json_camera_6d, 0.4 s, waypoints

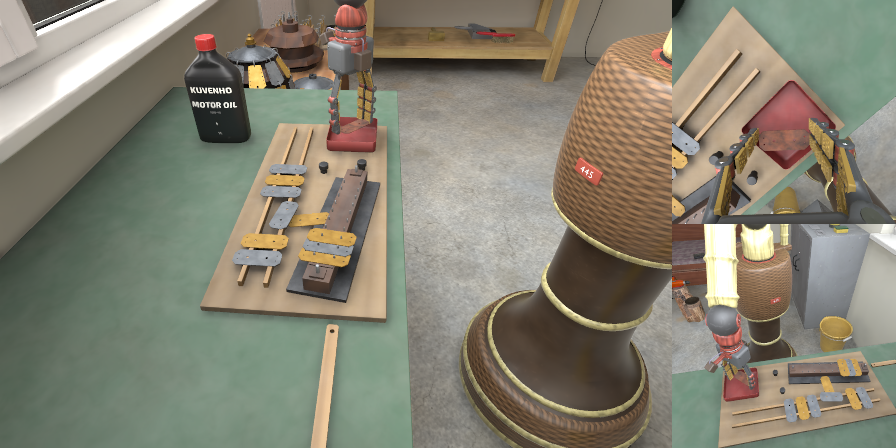R 35 -244 956, 2 76 65, 75 -44 49, 79. Camera 504, -2 -76 -65
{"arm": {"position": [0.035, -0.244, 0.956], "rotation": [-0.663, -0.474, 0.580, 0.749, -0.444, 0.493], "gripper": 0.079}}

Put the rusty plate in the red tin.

{"arm": {"position": [0.035, -0.239, 0.962], "rotation": [-0.662, -0.476, 0.580, 0.750, -0.442, 0.492], "gripper": 0.075}}
